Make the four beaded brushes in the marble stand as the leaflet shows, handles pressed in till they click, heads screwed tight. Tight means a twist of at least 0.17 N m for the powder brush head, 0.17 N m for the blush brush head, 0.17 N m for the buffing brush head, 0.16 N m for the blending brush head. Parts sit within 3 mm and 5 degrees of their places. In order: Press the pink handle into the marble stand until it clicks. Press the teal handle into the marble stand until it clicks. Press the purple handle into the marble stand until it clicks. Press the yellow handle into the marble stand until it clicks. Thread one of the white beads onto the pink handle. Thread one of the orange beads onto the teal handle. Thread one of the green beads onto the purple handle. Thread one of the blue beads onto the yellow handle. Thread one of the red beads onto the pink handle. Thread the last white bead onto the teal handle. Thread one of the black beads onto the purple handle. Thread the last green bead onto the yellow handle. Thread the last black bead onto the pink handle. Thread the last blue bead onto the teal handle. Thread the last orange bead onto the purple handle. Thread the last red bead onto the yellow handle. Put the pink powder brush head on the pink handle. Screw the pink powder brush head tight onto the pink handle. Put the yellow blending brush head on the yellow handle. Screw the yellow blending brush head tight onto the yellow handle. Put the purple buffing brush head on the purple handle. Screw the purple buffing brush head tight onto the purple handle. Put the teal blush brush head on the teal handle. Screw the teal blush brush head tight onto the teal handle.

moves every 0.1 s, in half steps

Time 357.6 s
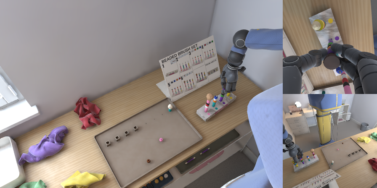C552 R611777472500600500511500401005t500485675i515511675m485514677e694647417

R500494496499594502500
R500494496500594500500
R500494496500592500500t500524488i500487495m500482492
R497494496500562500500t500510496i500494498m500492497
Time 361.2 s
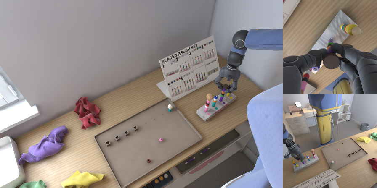C552 R610776472500600501591500459005t500485675i515511676m485513677e694647417

R503494499499596502500
R504494497499596502500t500526487i500484493m500480491
R502494496500594500500
R502494496500594500500
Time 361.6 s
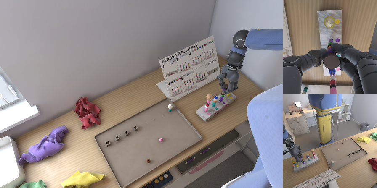C552 R611776472500600500542500409005t500485675i515511676m485513677e694647417

R502494496500596500500
R502494496500594500500
R500494496499594502500t500524488i500485494m500481492e498496504
R500494496499594502500
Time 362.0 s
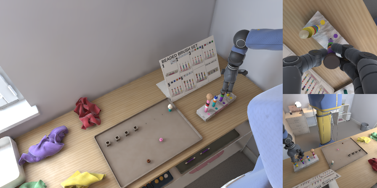C552 R611776472500600500471500404005t500485675i515511676m485513677e694647417

R500494496500588500500t500518492i500489496m500486494
R500494496500554500500t500506497i500496498m500495498
Rt500499500i500501500m500501500
Rt500498500i500502500m500502500
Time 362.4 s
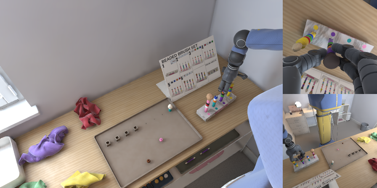C552 R611776472500600500442500419008t500483676i515512677m485514678e694647417

R499494497500492500500t500498500i500503500m500503500
R497494496500460500500t500497500i500504500m500504500
R496496498500424500500
R498498499500408500500
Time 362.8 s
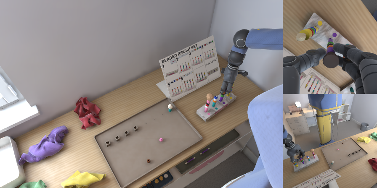C552 R611776472500600500477500403015t500480676i515516677m485518678e694647417

R499498497503406499500i500503500m500502500
R500496496503406499500i500502500
R498496495500406500500i500502501
R497496496500406500500t500499500i500502501m500501500
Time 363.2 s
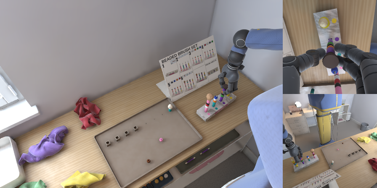C552 R611776472500600500546500411017t500479676i515519677m485520678e694647417

R497496496502406501500t500498500i500502501m500501500
R497496496503406499500e498494504
R500496496503406499500i500502500m500501500
R497496496500406500500
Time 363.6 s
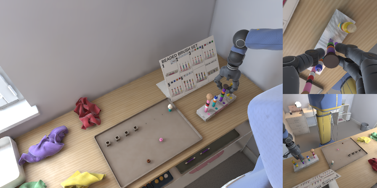C552 R611776472500600500593500464021t500478676i515521678m485521678e694646417

R501498494500406500500i500501500
R500496496502406501500t500501500i500498500m500498500
R500496496502406501500t500504500i500496500m500496500
R500496496501406498500m500496500
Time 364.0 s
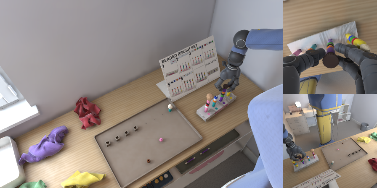C552 R611776471499600500594500534016t500480676i515519678m485519678e694646417

R500498496501430498500t500504500i500496500m500496500
R499498497500470500500t500504500i500496500m500496500
Rt500499500i500496500m500496500
Rt500507497i500495498m500494498
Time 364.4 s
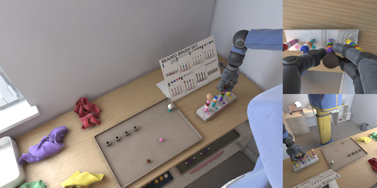C552 R611776471500600500584500554011t500481676i515514678m485515678e694646417

Rt500519491i500487494m500487494
Rt500529485i500480490m500480490
hold
R501494498500526500500t500528486m500480491
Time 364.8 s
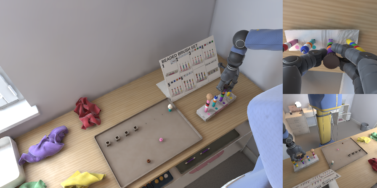C552 R610776471500600500585500552005t500485675i515512676m485513677e694647417

R501494498500564500500t500527486i500482492
R500494500500588500500
R503494499500596500500
R503494499500596500500
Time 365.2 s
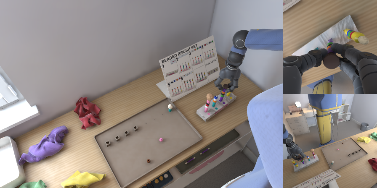C552 R610776471500600500600500490005t500485675i515512676m485513677e694647417

R503494499500596500500e498496504
R501494498500596500500
R501494498500596500500
R502494496499596502500
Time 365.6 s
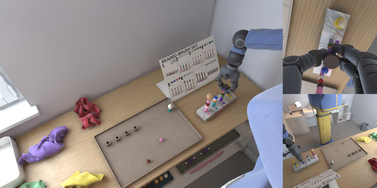C552 R610776472500600500574500433005t500485675i515512676m485513677e694647417

R502494496499594502500
R502494496500594500500
R502494496498594499500
R502494496500594500500
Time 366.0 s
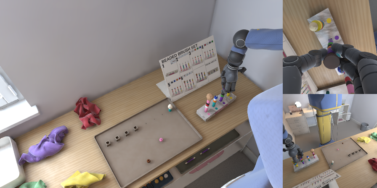C552 R611777472500600500503500400005t500485675i515512676m485513677e694647417

R500494496500594500500
R501494494499594502500
R500494496499582502500t500518492i500488495m500486494
R500494496500546500500t500504498i500497499m500497499
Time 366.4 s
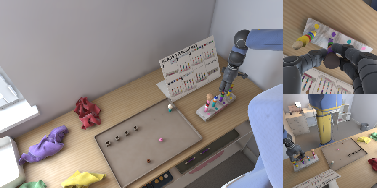C552 R611776472500600500444500417005t500485675i515512676m485513677e695647416

Rt500499500i500501500m500501500
Rt500498500i500502500m500502500
R499494497500488500500t500498500i500503500m500503500
R499494497500452500500t500498500i500503500m500503500e497494505
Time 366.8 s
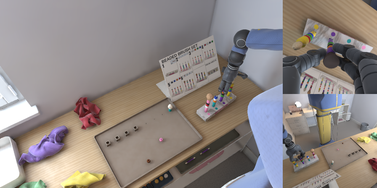C552 R611776472500600500448500415012t500481676i515515677m485516677e695647416

R497496496500420500500i500503500
R496496498502400501500
R499498497503402499500i500501500
R499496497503406499500i500501500m500501500
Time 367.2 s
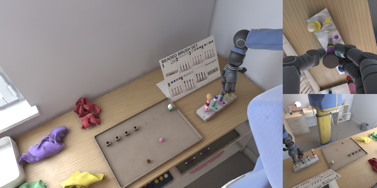C552 R611776472500600500516501401014t500480676i515517677m485518677e694646417

R497496496500406500500t500499500i500502500m500502500
R497496496500406500500t500498501i500503501m500503501
R497496496503406499500t500498501i500503501
R497496496503406499500
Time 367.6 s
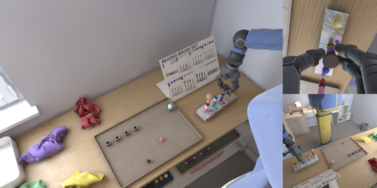C552 R611776472500600500571500430018t500479676i515519677m485520678e694647417

R500496496500406500500t500499500m500501500
R500498496500406500500t500499500
R500498496500406500500e498496504
R500496496503406499500t500504500i500497500m500495500
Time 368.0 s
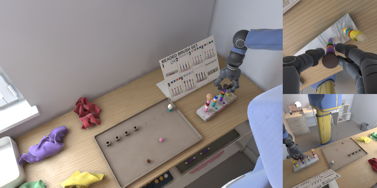C552 R611776471500600500600500503020t500478676i515520678m485521678e694647417

R499494497503406499500t500505500i500496500
R501498494500408500500t500505500m500495500
R500496496500438500500t500499500i500496500m500496500
Rt500501500i500500501m500499500
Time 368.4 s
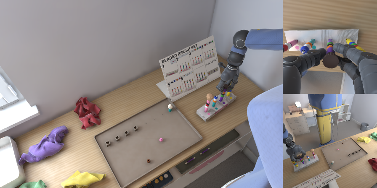C552 R611776471500600500584500554012t500481677i515516678m485515678e694646417

Rt500510496i500495498m500493497
Rt500519492i500489495m500487494
Rt500516494i500491496m500490496
Rt500517492i500491496m500489495
R501496498500502500500t500520491i500489496m500486494
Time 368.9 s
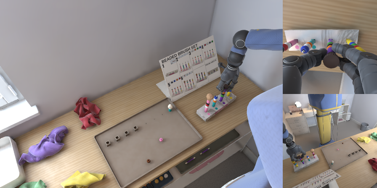C552 R610776471500600500584500554006t500484676i515513676m485513677e694646417

R501496498500532500500t500522489i500487494m500483493
R500494500500572500500t500524487i500485493m500482491
R500496500500592500500t500525487i500484493m500481492
R500496500500596500500m500482492
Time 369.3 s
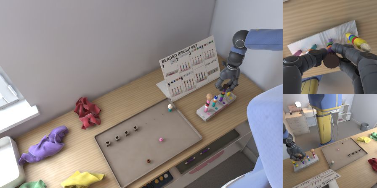C552 R610776471500600500599500514005t500485676i515512676m485512677e694647417

R503494499500596500500t500525487
R503494499500596500500e499498502
R503494499500596500500
R503494499500596500500
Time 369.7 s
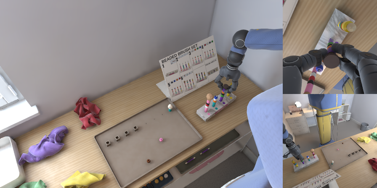C552 R610776472500600500588500453005t500485676i515512676m485512677e694647417

R504494497500596500500
R502494496500596500500
R502494496499596502500
R502494496499596502500
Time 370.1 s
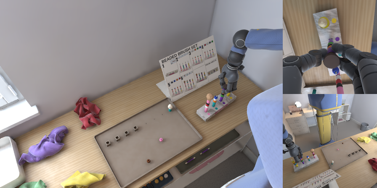C552 R611776472500600500527500404005t500485676i515512676m485512677e694647417

R502494496500596500500
R503494495500596500500e498496504
R500494496500596500500
R500494496500576500500t500514494i500492497m500490496
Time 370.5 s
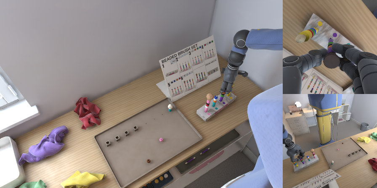C552 R611776472500600501457501410005t500485675i515512676m485512677e694646417

R500494496500538500500t500501500i500499500m500499500
Rt500499500i500501500m500501500
Rt500498500i500502500m500502500
R499496497500482500500t500497499i500504499m500503499
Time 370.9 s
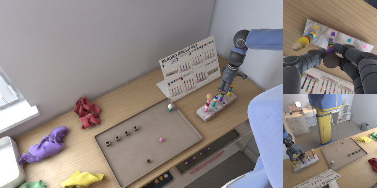C552 R611776472500600501442501419009t500482676i515514677m485514677e694647417

R499496497500444500500i500504500m500503500
R497496496500416500500m500503500
R497496496500406500500m500503500
R499496497500406500500t500499501i500502501m500503501
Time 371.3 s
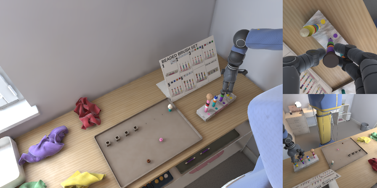C552 R611776472500600500493500400015t500480675i515517676m485518677e694647417

R499498497503406499500t500498501i500503501m500503501
R497498496503406499500t500498501i500503501
R497496496500404500500
R497494496500406500500t500499500m500501500
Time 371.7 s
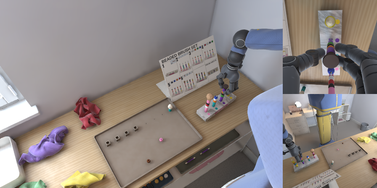C552 R611776472500600500560500420019t500478676i515520677m485520678e694647417

R500496496502406501500i500501501e498496504
R500498496503406499500
R497496496502406501500
R499496493500406500500
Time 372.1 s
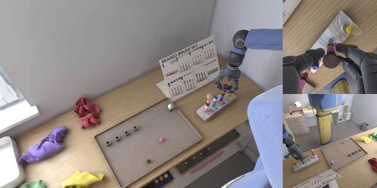C552 R610776471500600500598500479021t500478676i515521678m485521678e694646417

R500496496501406498500t500504500i500494500m500495500
R500496496503406499500
R500496496500412500500t500504500i500494500m500495500
R502496496500446500500t500504500i500496500m500495500
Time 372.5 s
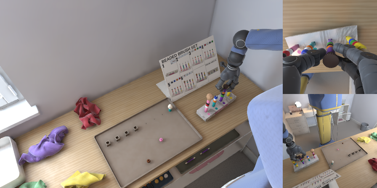C552 R610776471500600500588500547012t500481676i515516678m485516678e694647417

R501498498500482500500t500502499i500498499m500498499
Rt500513494i500490495m500491496
Rt500523489i500483492m500484493
Rt500526486i500481491m500481491
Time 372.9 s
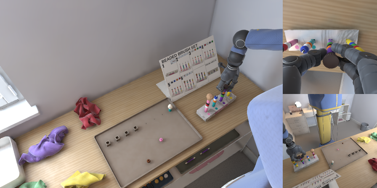C552 R610776471500600500584500554006t500484676i515511676m485513677e694647417

Rt500527486i500482492m500480491
R502494496500508500500t500527486m500480491
R501494498500540500500i500482492
R501494498500576500500i500483492
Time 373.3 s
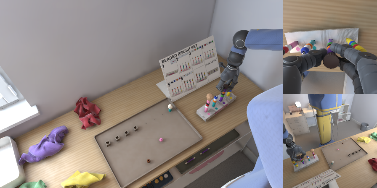C552 R610776471500600500590500543004t500484675i515510676m485513677e694647417

R501494498500594500500i500482491
R501494498500596500500e498496504
R501494498500596500500
R501494498500596500500
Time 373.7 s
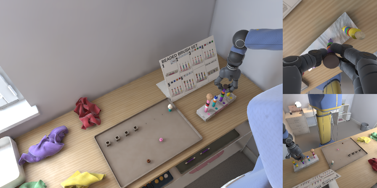C552 R610776472500600500597500474004t500485675i515510676m485513677e694646417

R501494498500596500500t500525487i500483492m500481491
R501494498499596502500
R502494496499594502500
R502494496500594500500
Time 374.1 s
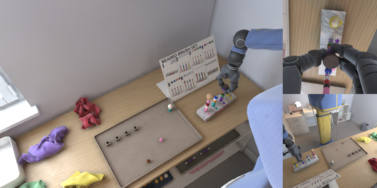C552 R611776472499600500556500417004t500484675i515510676m485513677e694647417

R502494496500594500500
R502494496500594500500
R500494496500594500500
R500494496500594500500
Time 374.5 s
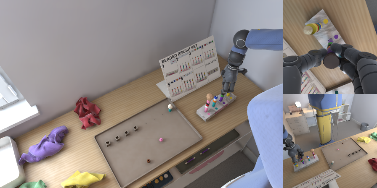C552 R611776472500600501487501401004t500484675i515510676m485513677e694647417

R500494496499594502500e498496504
R499494497499570502500t500522489i500486494m500484493
R499494497500530500500t500510495i500497498m500494497
Rt500497500i500508501m500505500
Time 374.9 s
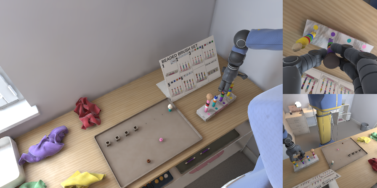C552 R612776472500600500442500419005t500484675i515511676m485513677e694646417

Rt500493501i500511502m500508501
R497494496500474500500t500493501i500511502m500508501
R497496496500436500500t500495501i500508501
R499498497500412500500t500498501i500502501m500502501
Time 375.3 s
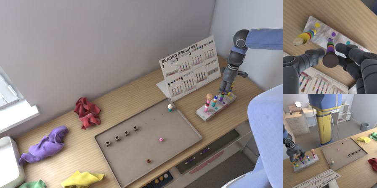C552 R611776472500600500462500407022t500477676i515522678m485521678e694647417

R498496499502406501500
R498496499503406499500t500501500i500499500
R499496497503406499500t500501500m500499500
R498498495500406500500
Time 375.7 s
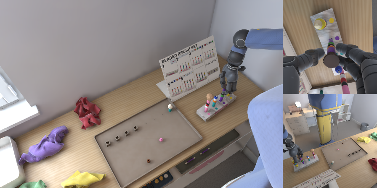C552 R611776472500600501532501405022t500477677i515522678m485522678e694647417

R498496495500406500500
R497496496502406501500
R497496496503406499500e498496504
R500496496501406498500
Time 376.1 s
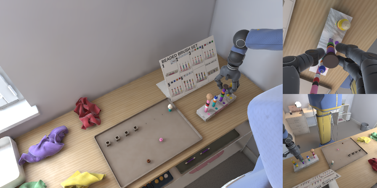C552 R611776472500600500581500442021t500477677i515521678m485521678e694647417

R500496496500406500500
R501498494500406500500
R500496496502406501500t500505500i500495500m500494500
R500496496502406501500
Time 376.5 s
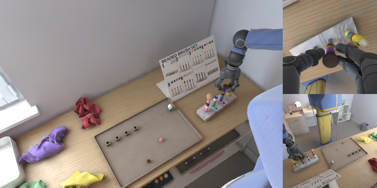C552 R611776471500600500598500519019t500479677i515521678m485520678e694646417

R500496496501418498500t500505500i500495500m500494500
R500496496501454498500t500501500i500498500m500499500
Rt500509496i500494497m500494497
Rt500518492i500487495m500487494
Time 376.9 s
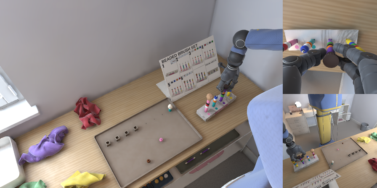C552 R610776471500600500584500554010t500482677i515515678m485515678e694647417

Rt500515493i500490496m500489495
R501496498t500517492i500490496m500489495
Rt500520491i500488495m500486495
R501496498500512500500t500524488i500484493m500483493
R500496500500548500500t500527485i500482491m500481491
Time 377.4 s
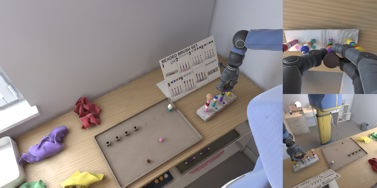C552 R610776471500600500585500553006t500485676i515513676m485513677e694647417

R500496500499582502500t500526486i500483492
R500494500499594502500t500525487i500484493m500482492
R503494499500596500500e498496504
R503494499500596500500
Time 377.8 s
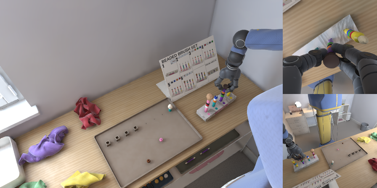C552 R610776471500600500599500489005t500485675i515512676m485512677e694647417

R501494498500596500500
R503494499500596500500
R503494499500598500500
R502494496500596500500
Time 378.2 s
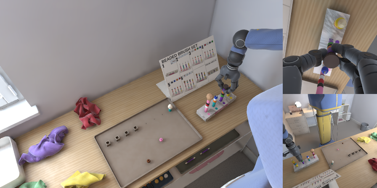C552 R611776472500600500568500426005t500485675i515512676m485512677e694647417

R502494496500596500500
R502494496499596502500
R502494496499596502500
R502494496500596500500
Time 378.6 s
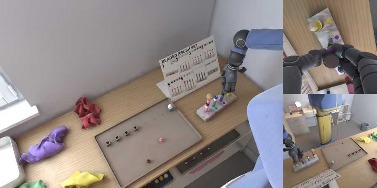C552 R611776472499600500502500400005t500485675i515512676m485512677e694647417

R502494496500596500500t500527486i500483492m500481491
R500494496500592500500t500523488i500485493m500483492e498496504
R500494496500562500500t500510496i500494498m500493498
R500494496500524500500t500499500i500501500m500501500
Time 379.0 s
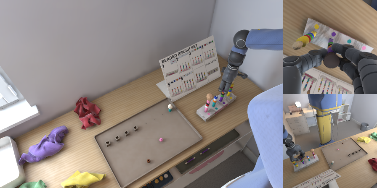C552 R611776472500600501444501417005t500485675i515512676m485513677e694646417

Rt500498500i500502500m500502500
R499496497t500498500i500503500m500503500
Rt500497500i500504500m500503500
R499496497500496500500m500503500
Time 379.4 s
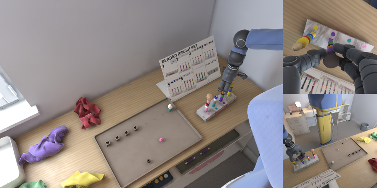C552 R611776472500600501442500419012t500481676i515515676m485516677e694647417

R499496497500466500500
R499496497500430500500i500502500m500503500
R496496498500410500500t500499500i500503501m500503500
R496496498502406501500t500498500i500503501
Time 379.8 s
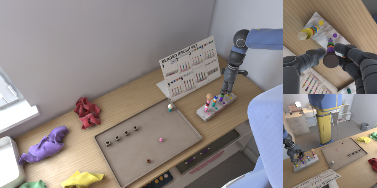C552 R611776472500600500483500401017t500479676i515518677m485519677e694647417

R497498496503406499500m500502500
R500498496501406498500i500502501m500502501
R498496495500406500500m500501501
R497496496500406500500
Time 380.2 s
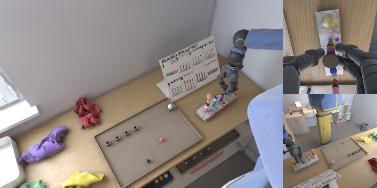C552 R611776472500600500552500414021t500478676i515521678m485521678e694647417

R499496497502406501500
R500496496502406501500e502494501
R500496496503406499500
R497494496503406499500
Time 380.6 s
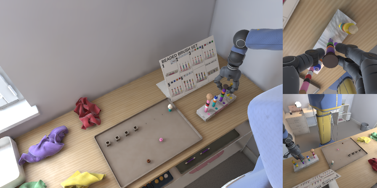C552 R611776472500600501595501469021t500478676i515521678m485521678e694646417

R499498493500406500500i500499500m500499500
R500496496500406500500t500504501i500495500m500495500
R500496496501406498500m500495500
R500496496501424498500t500504500i500495500m500495500
